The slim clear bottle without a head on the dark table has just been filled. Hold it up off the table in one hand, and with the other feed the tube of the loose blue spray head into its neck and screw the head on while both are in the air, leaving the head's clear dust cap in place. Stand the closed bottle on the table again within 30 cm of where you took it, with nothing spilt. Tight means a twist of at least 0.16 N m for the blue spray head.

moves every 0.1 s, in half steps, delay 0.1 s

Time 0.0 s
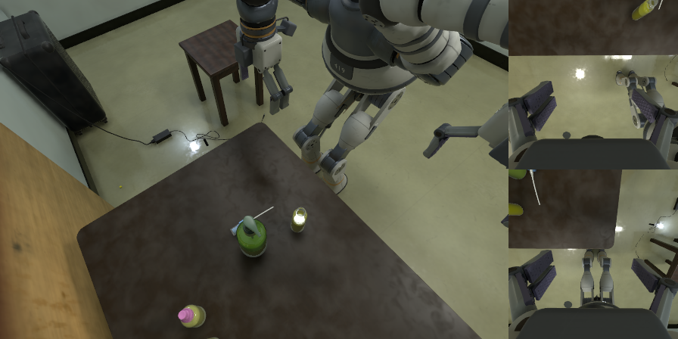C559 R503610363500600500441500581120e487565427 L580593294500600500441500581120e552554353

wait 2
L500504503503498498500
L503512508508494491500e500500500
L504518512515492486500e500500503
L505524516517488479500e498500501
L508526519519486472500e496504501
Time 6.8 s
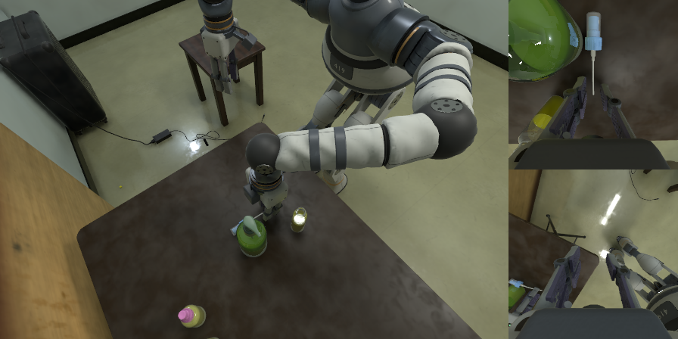C559 R481621389500600500544500590044e474566456 L505654311500600500444500583024e571585313

L500510500
hold
hold
hold
L500498500500500500476
hold
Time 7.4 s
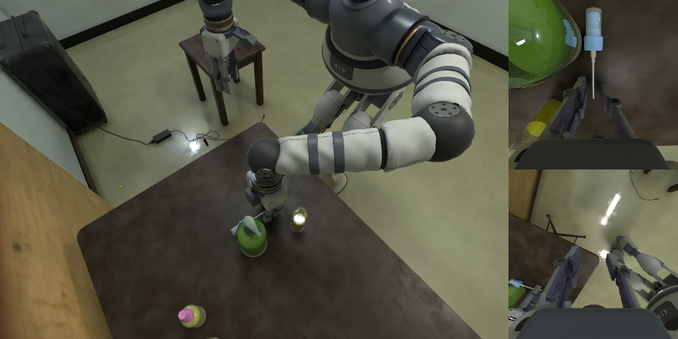C559 R481620389500600500544500590044e474566456 L505656311500600500444500583024e571586313

L500500500
hold
hold
hold
L503490510500504500500
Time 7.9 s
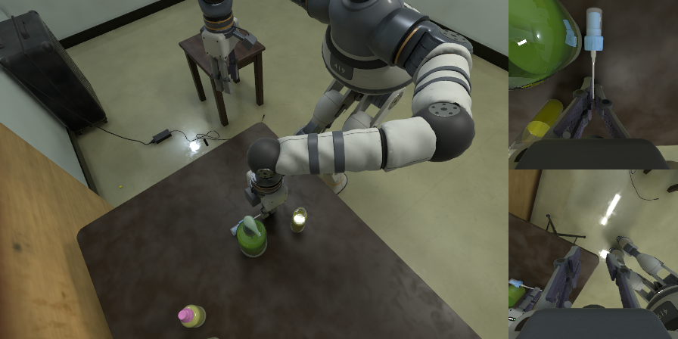C559 R481621389500600500544500590044e474566456 L505656311500600500444500583002e571586313

L511472530500510500500
L519462551500528500500
L527468563502554499500
L529482569502574499500e519490495
L527492570502580499500e513500495
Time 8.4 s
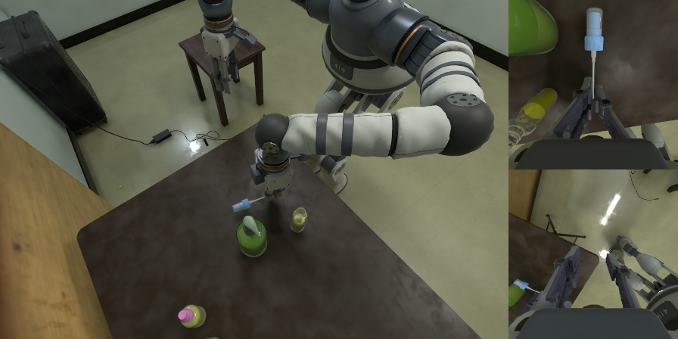C559 R481620389500600500544500590044e474566456 L508650319499600499460500592002e575582312

L527498570502580499500e509504495
L528506572500582497500
L526512566500574497500
L520516555502564499500
L514522537502544499500
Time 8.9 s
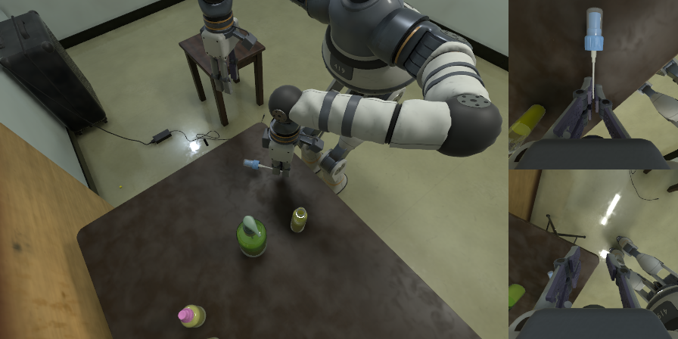C559 R481620389500600500544500590044e474566456 L515651337500600499531501595002e577582312

L509530518502522499500
L502526506
L500516500
L500504500
hold
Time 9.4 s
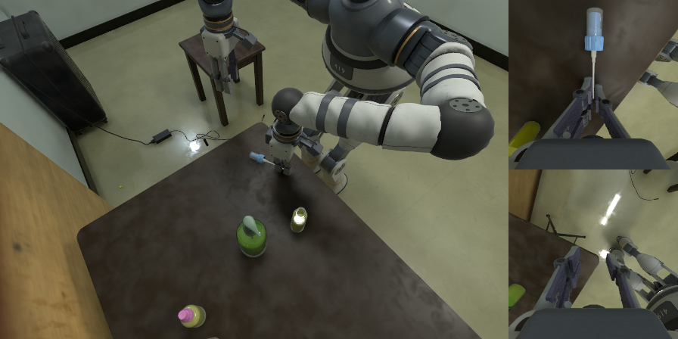C559 R481620389500600500544500590044e474566456 L517656341500600500545500590002e576583312

hold
L500500500500500500540
L500500500500500500540
L500500500500500500540
L500500500500500500540
L500500500500500500540
L500500500500500500540
L500500500500500500539
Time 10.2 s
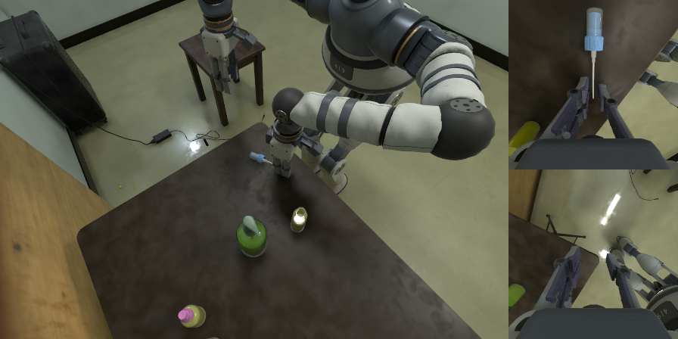C559 R481621389500600500544500590044e474566456 L517656341500600500544500590027e576583311

hold
hold
hold
L500496500
L500472500e503496500
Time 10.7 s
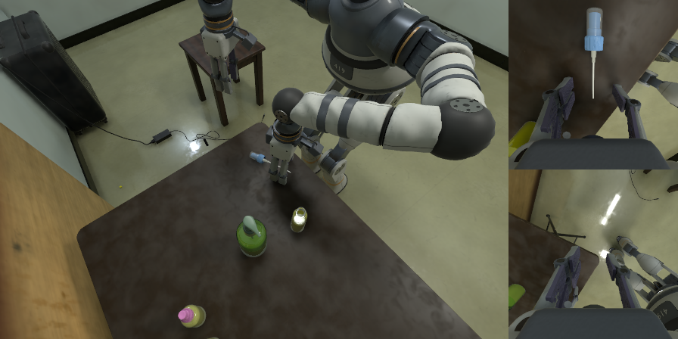C559 R481621389500600500544500590044e474566456 L517656341500600500544500590066e576583311

L500442497
L505414493505500503500
L510400484513500507500
L528404465529500518500
R502500496 L544414445542498531500
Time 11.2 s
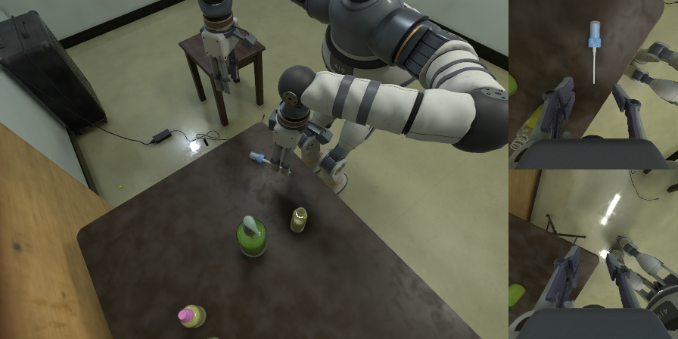C559 R481621389500600500544500590044e474566456 L518638339496600506545496589066e581578311

R511502476 L556428428547494544500
R525506450500502503500 L558438422546492553500
R538510425 L560456418537486560500
R545512409500500503500 L560472415529478563500
R552512401 L559494416519470566500
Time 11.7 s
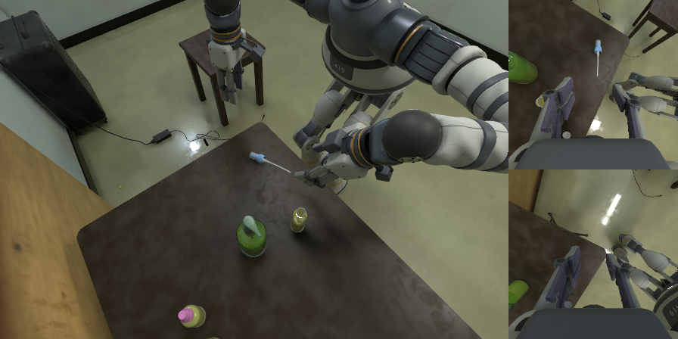C559 R486622378499600500545500589044e476565447 L531622321455581537543483589066e618590307

R554514397 L558512419509466564500
R555516396497500500500 L558528419500458561500e625564582
R552520401498500497500 L552538421495454555500e603550587
R539538424 L529556439494462541500
R523556452 L502566463494474525500
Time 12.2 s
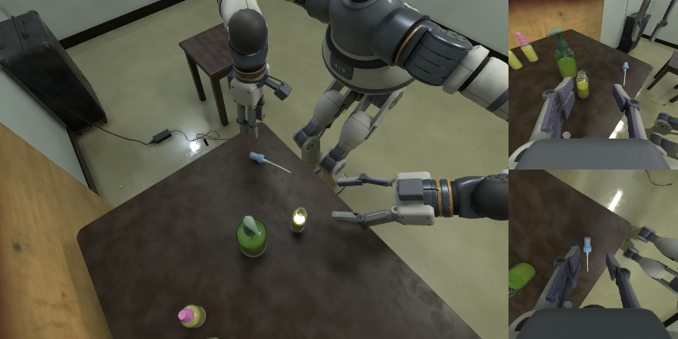C559 R499626353500600501545499590044e489569422 L545627301412544518518497598066e651607324

R510558477497500500500 L483562485496486511500
R503544490 L482544496
R502526499 L486524501
R500512500
R498502501 L497504500
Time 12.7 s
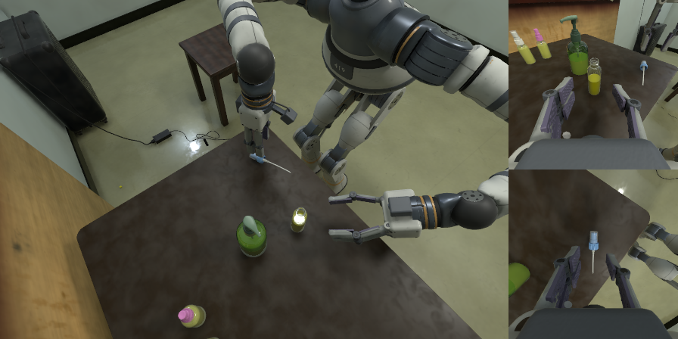C559 R501637349500600500545500590044e491575415 L542638298408537509510500600066e654610326

L500502500
hold
hold
R495520504500502500500 L478512504
R491542507500506500500 L458524508
R488558507500506500500 L443530509
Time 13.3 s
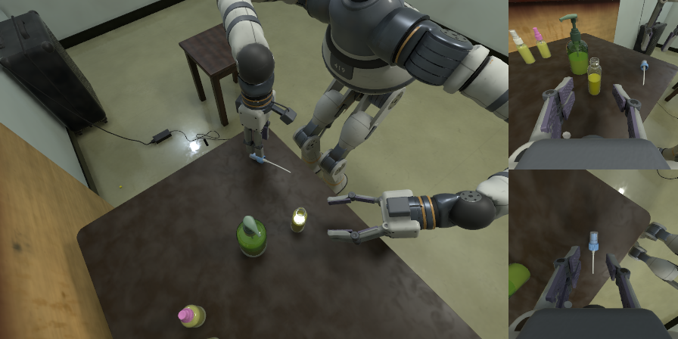C559 R501638349500600500545500589044e490576416 L541639298408537509510500600066e653609325

R489558506500506500500 L442528507
R494552505 L442524507
R497548502 L447522506
R498540501 L455518505
R500530500 L466516502
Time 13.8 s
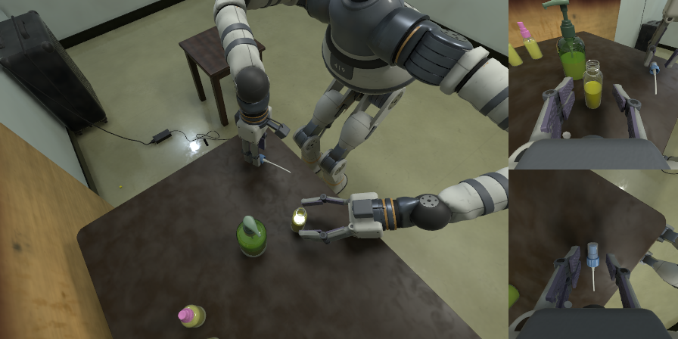C559 R499651350500600500548500587044e487582416 L527646300408537509510500599066e641605316

R500518500 L480510500
L490504500
R500502500
hold
hold
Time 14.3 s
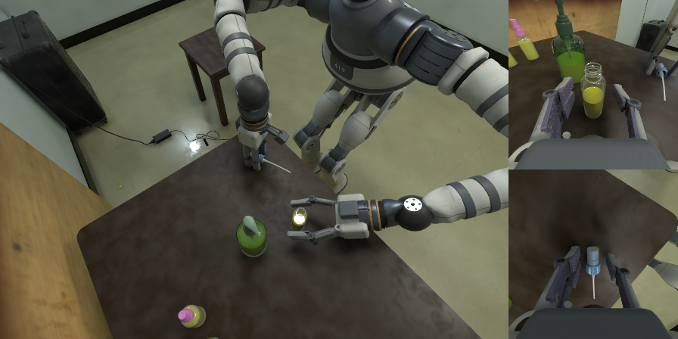C559 R499656350500600500548500588044e487584415 L522648301408537509510500600066e636603313

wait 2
R500500500500500500470 L500500500500500500460
L500500500500500500460
L500500500500500500460
hold
L500500500500500500460
L500500500500500500476
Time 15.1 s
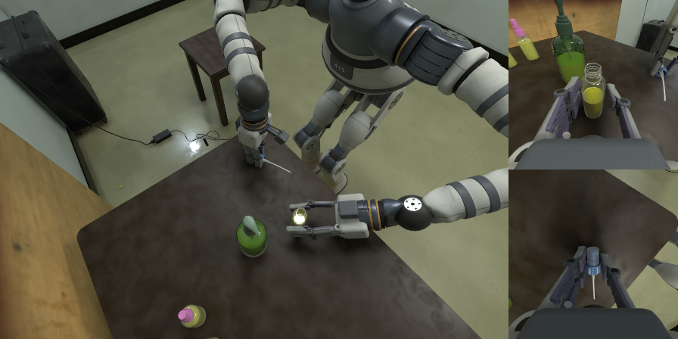C559 R499656350500600500548500588022e487584415 L522648301408537509510500600033e636603313

hold
hold
hold
hold
R500484500 L500486500
R500458500 L500458503
